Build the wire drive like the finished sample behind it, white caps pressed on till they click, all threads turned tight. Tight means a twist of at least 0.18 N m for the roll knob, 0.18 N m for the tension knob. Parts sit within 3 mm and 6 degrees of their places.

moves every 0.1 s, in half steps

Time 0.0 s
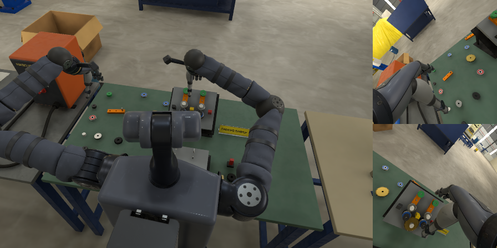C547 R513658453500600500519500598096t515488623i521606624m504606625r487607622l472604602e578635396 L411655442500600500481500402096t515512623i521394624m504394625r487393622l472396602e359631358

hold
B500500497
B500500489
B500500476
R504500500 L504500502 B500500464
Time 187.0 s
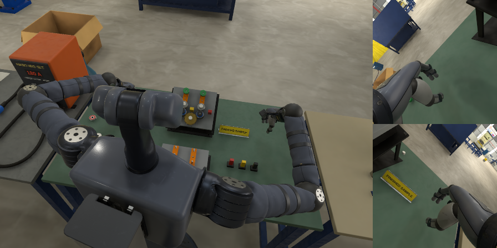C547 R604700434500600500501500600048t515515624i524578626m506578625r490540565l479539559e606673334 L433712487501600500459500409044t515483624i524424626m506424625r490460566l478461559e367644410

L417518568500464500500e509502509
L415518568500464500500e511500511
L415518566500464502500e515504515
L416518564502464502500e520508521
L418518560502466502500
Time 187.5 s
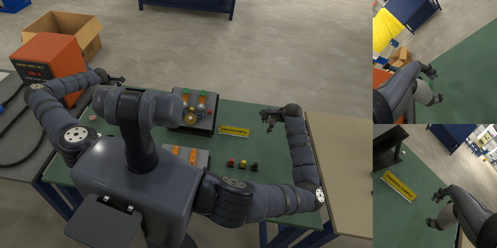C547 R604700435500600500501500600048t515515624i524578626m506578625r490540565l479539559e606673334 L410717505501600500491500400044t515483624i524424626m506424625r490460566l478461559e370645413

L426516555500468502500
L437512547500476500500
L448510536502486500500
L466506523502492502500
L485502511
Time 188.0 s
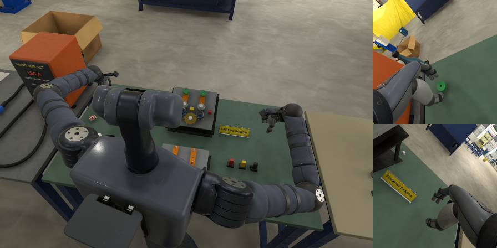C547 R604700435500600500501500600048t515515624i524578626m506578625r490540565l479539559e606673334 L394720516500600500511500401044t515483624i524424626m506424625r490460566l478461559e376648418

hold
hold
hold
L500512500
L500524500
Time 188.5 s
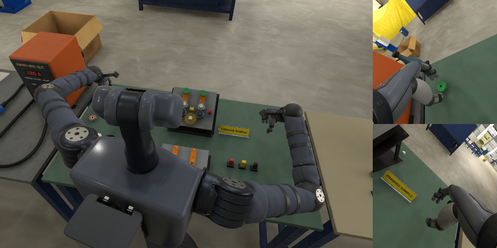C547 R604700434500600500501500600048t515515624i524578626m506578625r490540565l479539559e606673334 L394722516500600500511500401044t515483624i524424626m506424625r490460566l478461559e376648418

L502530500
L500526502
L502522502
L500516500
L500508500
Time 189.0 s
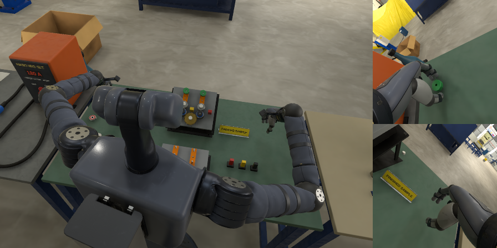C547 R604700435500600500501500600048t515515624i524578626m506578625r490540565l479539559e606674334 L394728516500600500511500401044t515483624i524424626m506424625r490460566l478461559e378651419

hold
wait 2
Lt500495500i500506500m500505500
hold
Li500506500m500505500
Lt500496500i500506500m500505500
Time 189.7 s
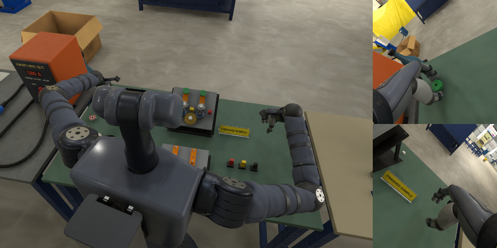C547 R604700434500600500501500600048t515515624i524578626m506578625r490540565l479539559e606674334 L394728517500600500511500401035t515479624i524429626m506428625r490460566l478461559e378652419

Li500506500m500505500
Lt500496500i500506500m500505500
Lt500496500i500507499m500505500
Lt500501500i499501499m500505500
Lt500499500i499503499m501500500
